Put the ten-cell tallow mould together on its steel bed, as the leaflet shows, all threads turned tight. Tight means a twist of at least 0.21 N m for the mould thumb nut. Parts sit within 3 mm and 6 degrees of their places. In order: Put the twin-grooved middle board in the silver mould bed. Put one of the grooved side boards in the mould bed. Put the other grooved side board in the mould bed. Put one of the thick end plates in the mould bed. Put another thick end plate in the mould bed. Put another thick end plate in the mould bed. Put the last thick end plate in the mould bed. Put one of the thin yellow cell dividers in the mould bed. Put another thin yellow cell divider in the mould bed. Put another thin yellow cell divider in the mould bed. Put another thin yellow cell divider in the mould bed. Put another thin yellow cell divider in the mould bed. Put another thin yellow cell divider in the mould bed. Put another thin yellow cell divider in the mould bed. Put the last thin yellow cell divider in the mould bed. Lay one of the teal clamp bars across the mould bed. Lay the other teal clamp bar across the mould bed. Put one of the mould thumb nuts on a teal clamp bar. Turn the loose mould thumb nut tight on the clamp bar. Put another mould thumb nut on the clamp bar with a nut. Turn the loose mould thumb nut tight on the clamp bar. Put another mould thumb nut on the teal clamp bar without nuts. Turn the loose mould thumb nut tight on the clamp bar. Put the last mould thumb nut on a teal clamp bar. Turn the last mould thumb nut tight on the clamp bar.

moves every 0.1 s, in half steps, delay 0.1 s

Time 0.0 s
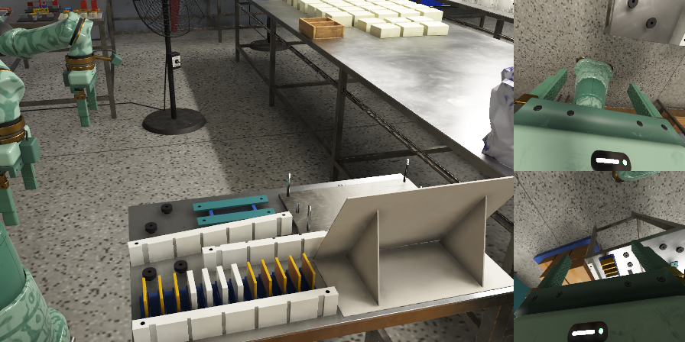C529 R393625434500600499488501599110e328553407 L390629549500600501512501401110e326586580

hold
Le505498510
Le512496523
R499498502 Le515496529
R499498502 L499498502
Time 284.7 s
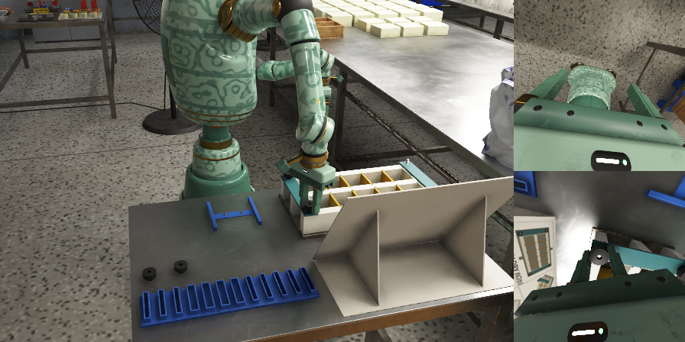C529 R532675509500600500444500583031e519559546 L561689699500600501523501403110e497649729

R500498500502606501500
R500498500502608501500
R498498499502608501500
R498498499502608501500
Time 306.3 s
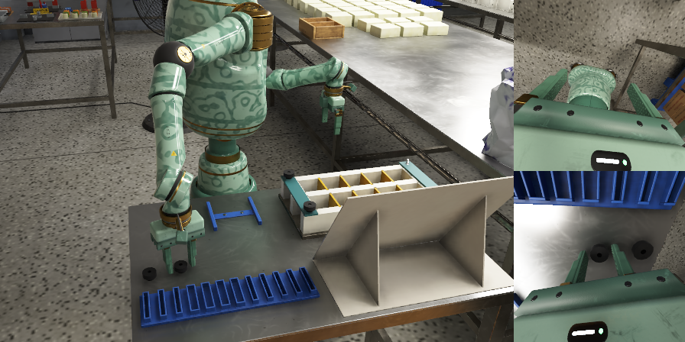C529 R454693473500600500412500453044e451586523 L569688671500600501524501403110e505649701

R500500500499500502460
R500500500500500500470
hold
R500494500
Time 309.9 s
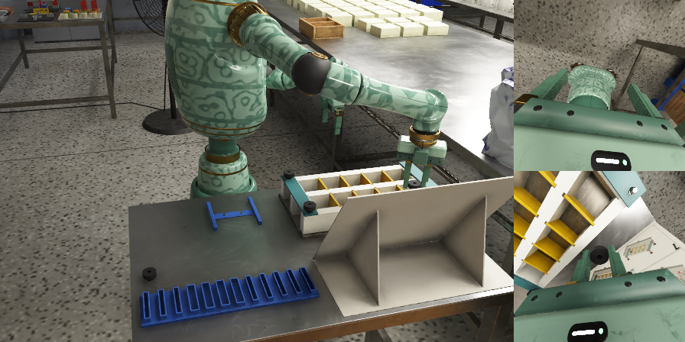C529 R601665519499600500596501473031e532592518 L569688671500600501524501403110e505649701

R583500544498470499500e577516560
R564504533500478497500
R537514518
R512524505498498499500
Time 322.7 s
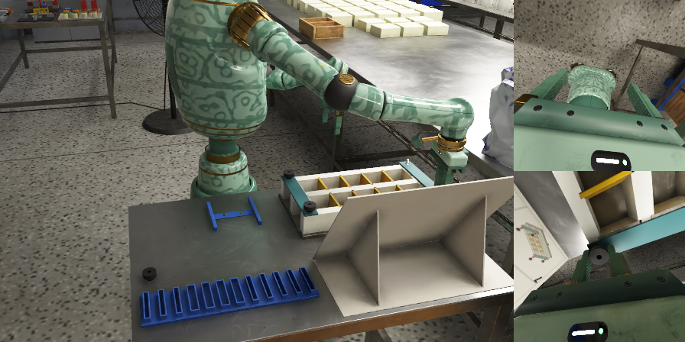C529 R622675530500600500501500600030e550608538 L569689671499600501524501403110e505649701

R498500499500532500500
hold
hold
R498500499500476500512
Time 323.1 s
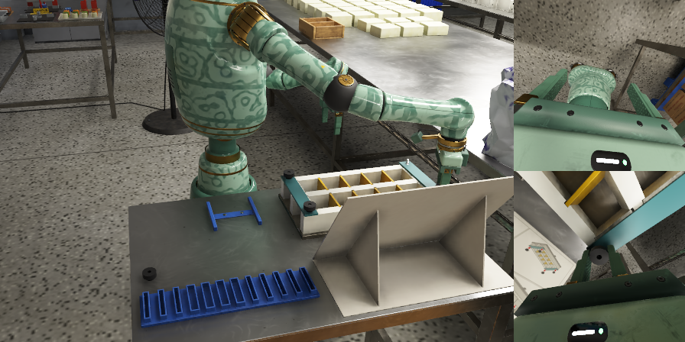C529 R622675530500600500521500598030e550609538 L569689671500600501524501403110e505649701

R498500499500450500500
R497498500500426500500
R499498502500406500500
R500498500500398500500
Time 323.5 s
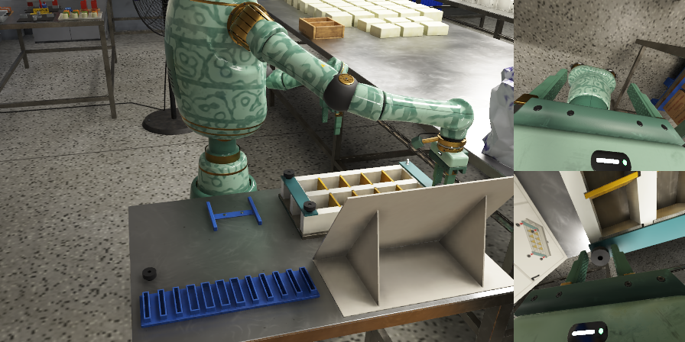C529 R621675529500600500478500597042e550608537 L569689671500600501524501403110e505649701

R500498500500396500500
R499498502500396500500
R499496502500398500500
R499498502500398500500
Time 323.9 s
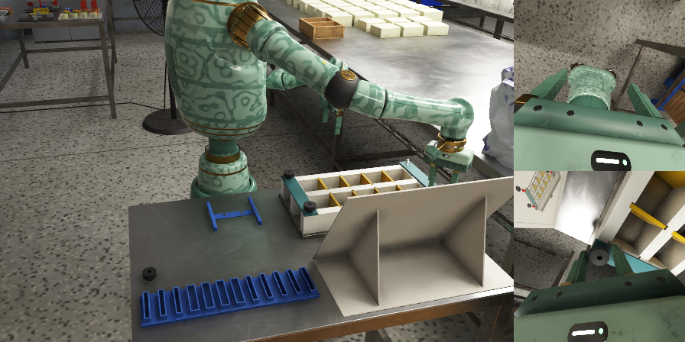C529 R621675529500600500414500552042e551606537 L569689671500600501524501403110e505649701

R500498500500396500500
R500498500500396500500
R498500499500398500500
R498498499500398500500
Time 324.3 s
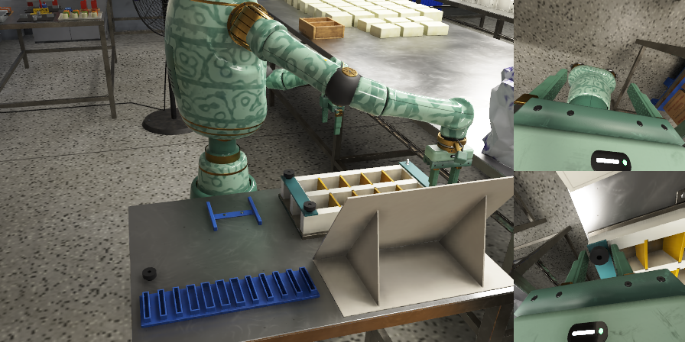C529 R621675530500600500403500475042e551604536 L569689671500600501524501403110e505649701

R498498499500396500500
R499500502500396500500
R499498502500398500500
R500498500500396500500
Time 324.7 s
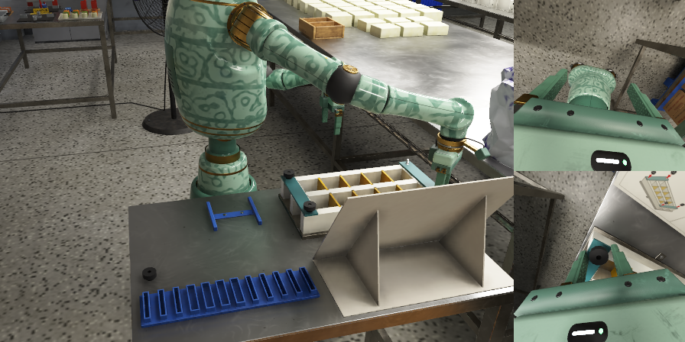C529 R621675530500600499450499413042e551603536 L569689671500600501524501403110e505649701

R500500500502396501500
R500500500502398501500
R499498502501398498500
R498498499501396498500
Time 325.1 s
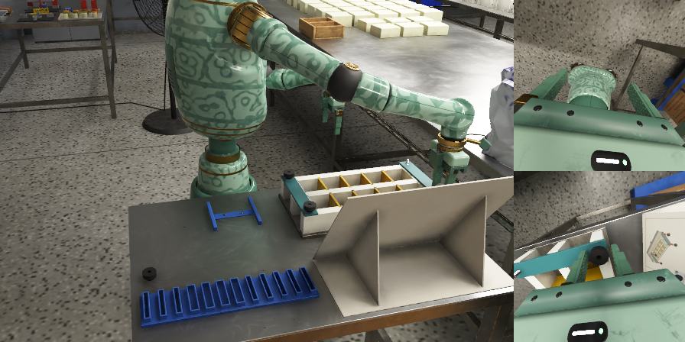C529 R621675530500600500527500404042e552601536 L569689671500600501524501403110e505649701

R498498499500396500500
R500498500500398500500
R500498500500398500500
R498498499500396500500
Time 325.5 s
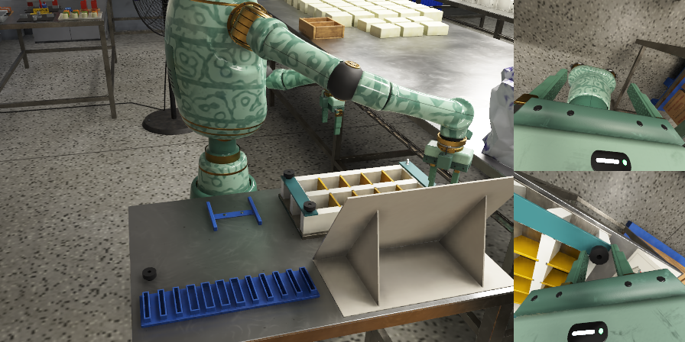C529 R621675529500600500588500452042e552600535 L569689671500600501524501403110e505649701

R499498502500396500500
R499500502500398500500
R500500500500400500500
R500500500500418500500
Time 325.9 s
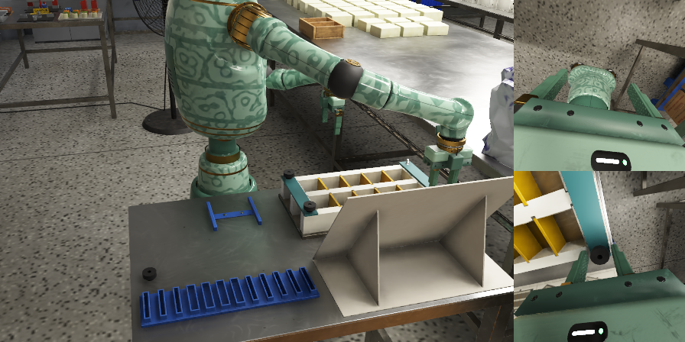C529 R621675529500600500596500529042e552599535 L569689671500600501524501403110e505649701

R500498500500446500479
R499498502500492500500
R499498502500536500500
R497498500502572501500
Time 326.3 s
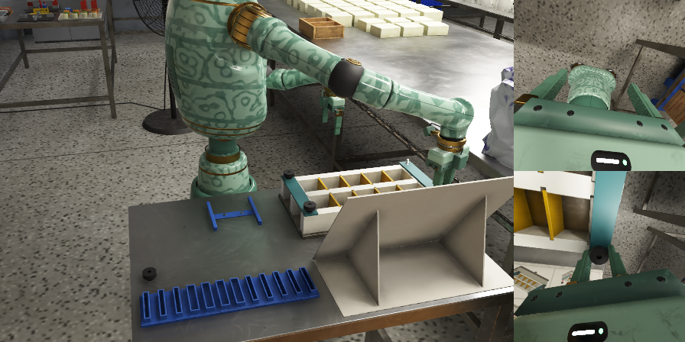C529 R621675530501600500585500552030e552598535 L569689671500600501524501403110e505649701

R497500500500594500500
R497500500500602500500e497512500
R497498500500604500500
R497498500500604500500
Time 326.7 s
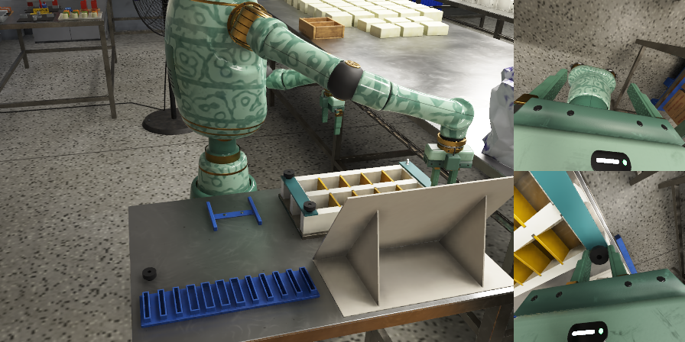C529 R621675529500600500599500484030e552600535 L569689671500600501524501403110e505649701

R497500500500604500500
R499500502500604500500
R500498500500604500500
R500498500500604500500
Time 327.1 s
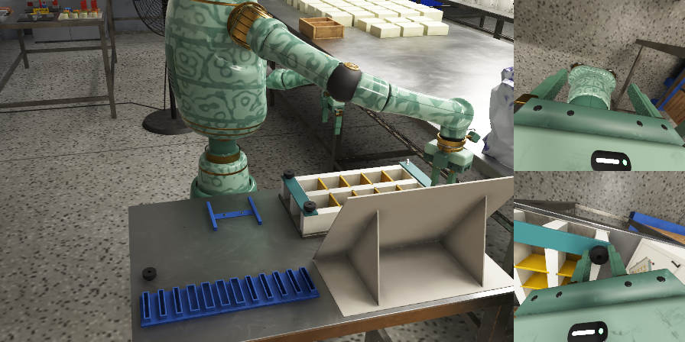C529 R621675530500600500557500418030e552601536 L569689671500600501524501403110e505649701

R500500500500604500500
R498498499500602500500
R500498500500602500500
R500498500500604500500
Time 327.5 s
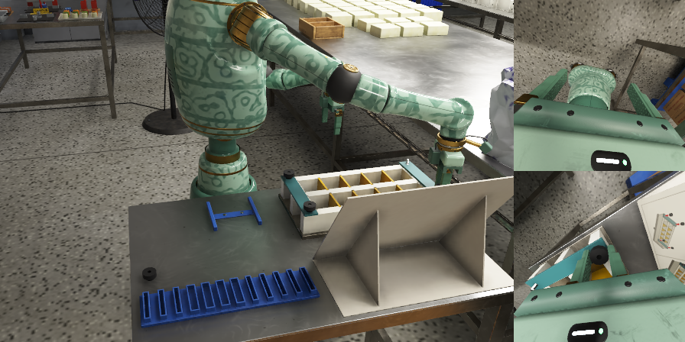C529 R621675530500600500481500402030e551602536 L569689671500600501524501403110e505649701

R500500500500604500500
R500498500500604500500
R498498499500604500500
R500498497500604500500
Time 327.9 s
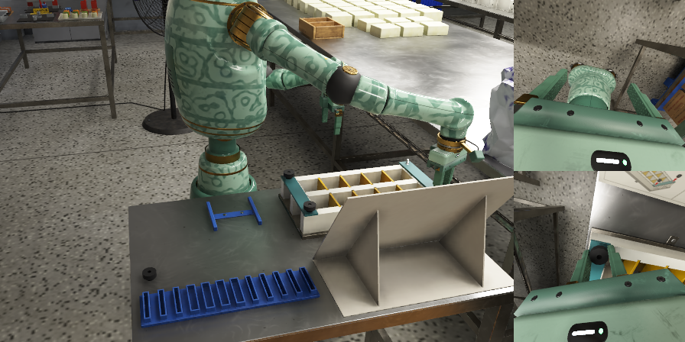C529 R621675530500600500416500445030e551603536 L569689671500600501524501403110e505649701

R500498497500602500500
R500498497500602500500
R500498497500604500500
R500498497500604500500e497514503
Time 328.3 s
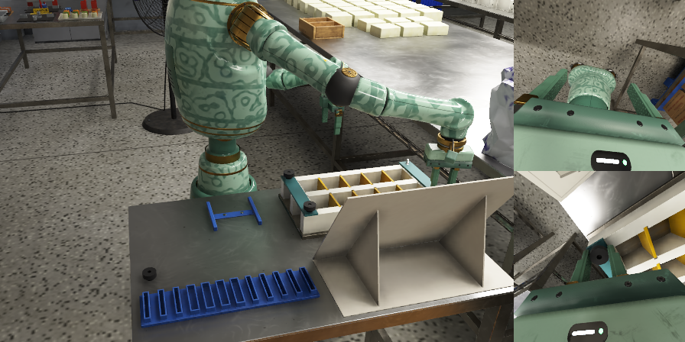C529 R621675530500600500402500521030e551604537 L569689671500600501524501403110e505649701

R498498499500604500500
R498498499500604500500
R498498499499602502500
R497498497499602502500
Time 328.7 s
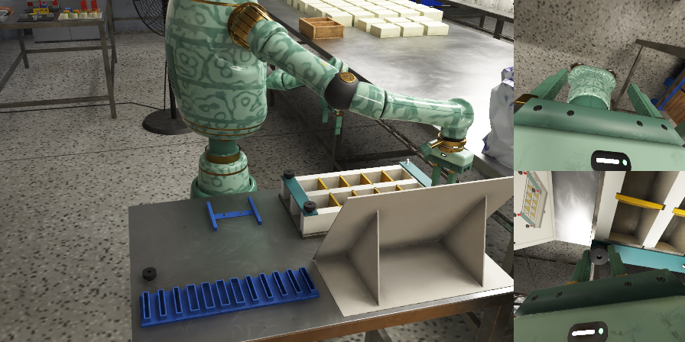C529 R622675530500600500447500585030e551607537 L569689671500600501524501403110e505649701

R497498497500600500500
R497498497500582500500
R498498499500558500500
R498498499500532500500
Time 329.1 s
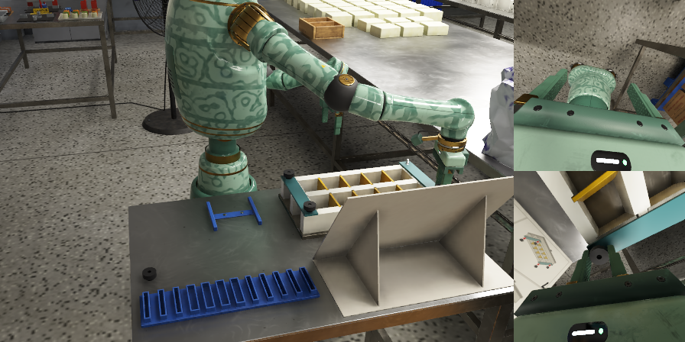C529 R622675530500600500512500599030e550608538 L569689671500600501524501403110e505649701

hold
hold
R498498499500476500512
R498498499500450500500
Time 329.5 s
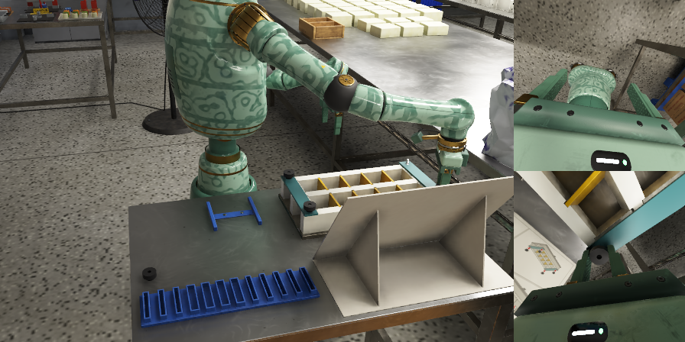C529 R622675530500600500519500598030e551609538 L569689671500600501524501403110e505649701

R497498500500426500500
R499498502500406500500
R500498500500398500500
R499498502500396500500
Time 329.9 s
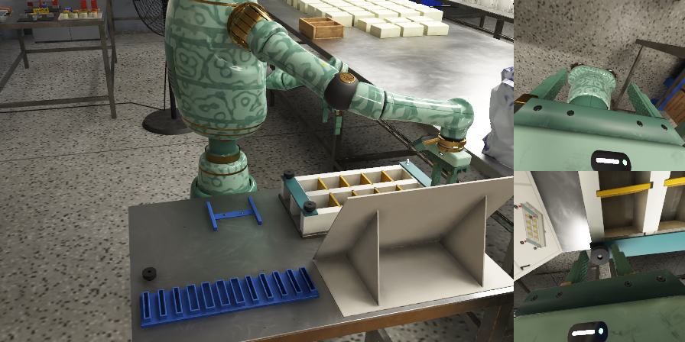C529 R621675529500600500459500591042e551607537 L569689671500600501524501403110e505649701

R499498502500396500500
R499498502500398500500
R500498500500398500500
R500498500500396500500
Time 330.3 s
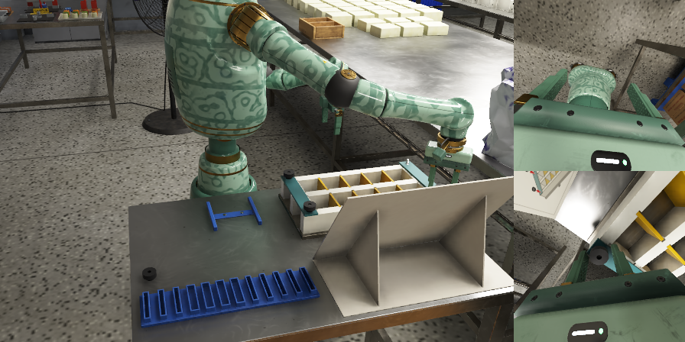C529 R621675530500600500406500534042e551605537 L569689671500600501524501403110e505649701

R498500499500396500500
R498498499500398500500
R499498502500398500500
R499500502500396500500
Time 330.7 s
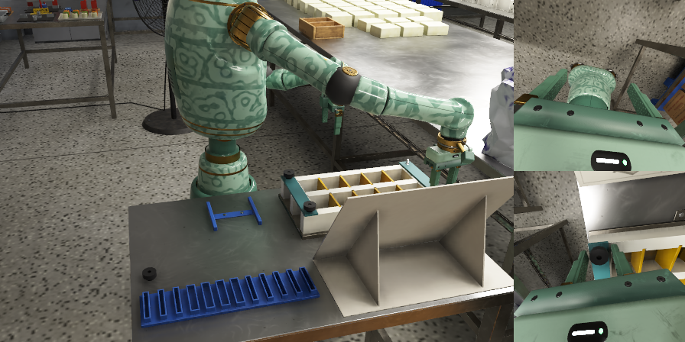C529 R621675529500600499410500457042e551604536 L569689671500600501524501403110e505649701

R500498500500396500500
R500498500502398501500
R498498499502398501500
R499498502501396498500
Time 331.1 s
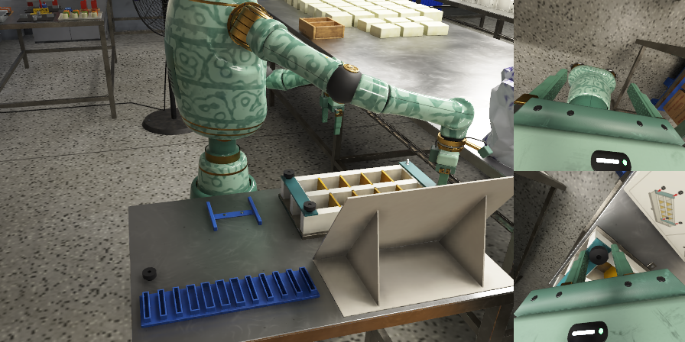C529 R621675530499600500468499405042e552602536 L569689671500600501524501403110e505649701

R499498502501396498500
R498500499500396500500
R500500500500398500500
R500498500500398500500
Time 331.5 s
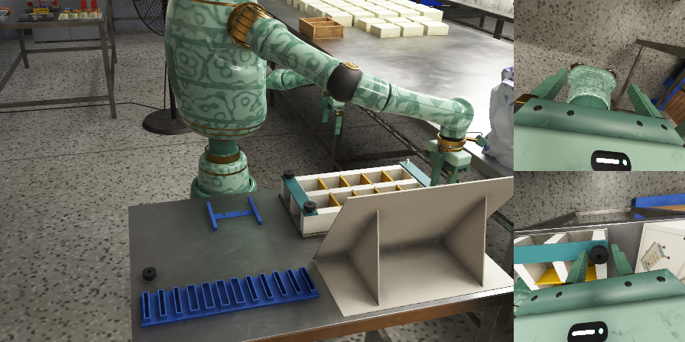C529 R621675530500600500546500411042e552601535 L569689671500600501524501403110e505649701

R498498499500396500500
R498498499500396500500
R500498500500396500500
R500498500502398501500
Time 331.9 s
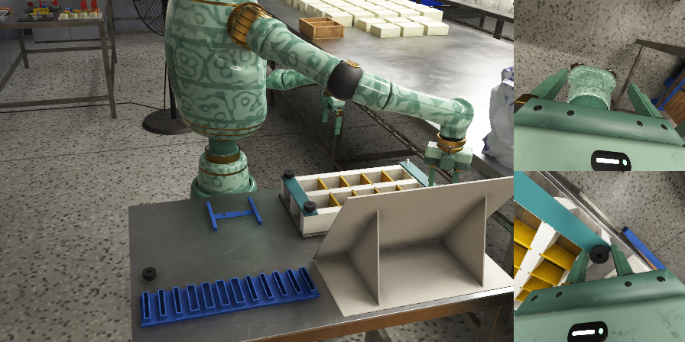C529 R621675529500600499596500471042e552600535 L569689671500600501524501403110e505649701

R499500502502398501500
R499500502500400500500
R500498500500418500500
R500498500500446500479
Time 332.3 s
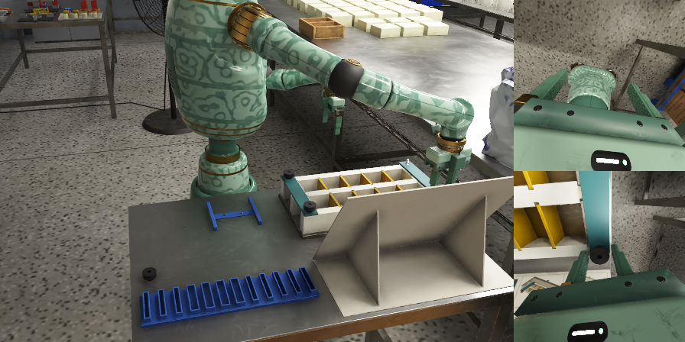C529 R621675529500600500589500545042e552599535 L569689671500600501524501403110e505649701

R500500500500492500500
R498500499500536500500
R498500499500572500500
R498500499500594500500
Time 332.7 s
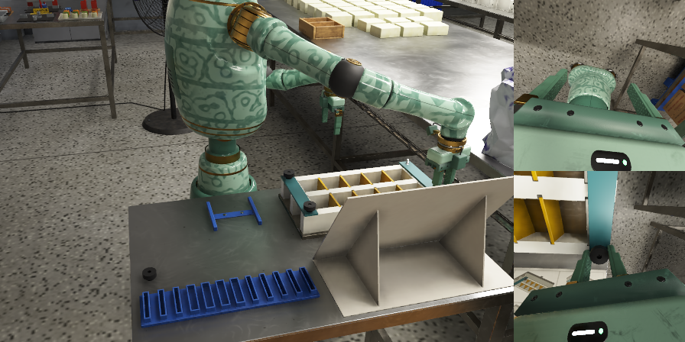C529 R621675530500600500591500541030e552599536 L569689671500600501524501403110e505649701

R498500499500602500500
R498500499500604500500e496512502
R498500499500604500500
R498500499500604500500
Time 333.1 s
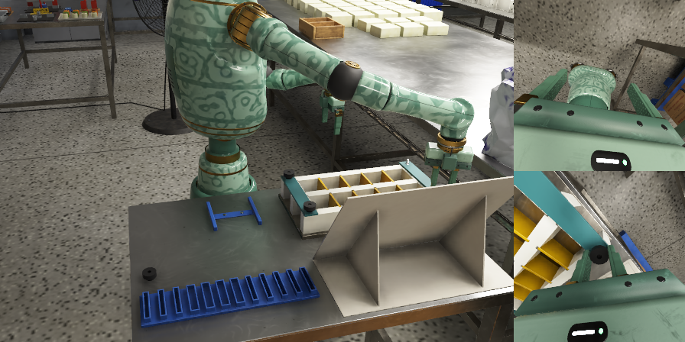C529 R621675530500600500593500465030e552600536 L569689671500600501524501403110e505649701

R498500499500604500500
R498500499500604500500
R498500499500604500500
R498500499500604500500
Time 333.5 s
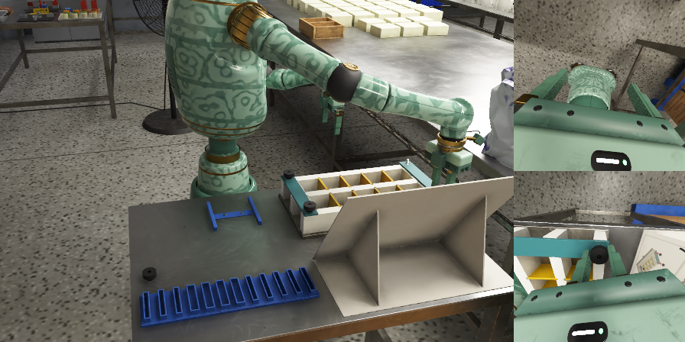C529 R621675530500600500540500408030e551601536 L569689671500600501524501403110e505649701

R498500499500602500500
R500500500500602500500
R500500500500604500500
R498500499500604500500
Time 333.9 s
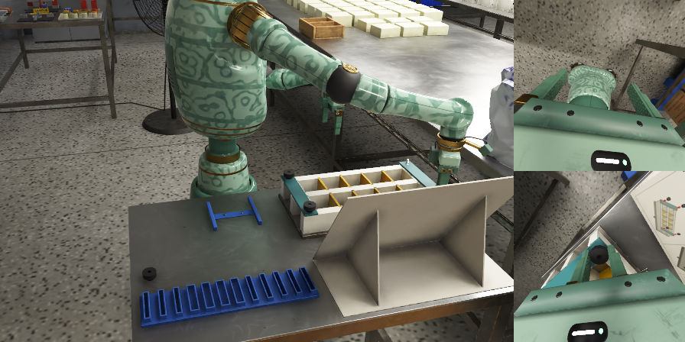C529 R621675530500600500462500407030e551602536 L569689671500600501524501403110e505649701

R498500499500604500500
R498500499500604500500
R498500499500604500500
R498500499500604500500
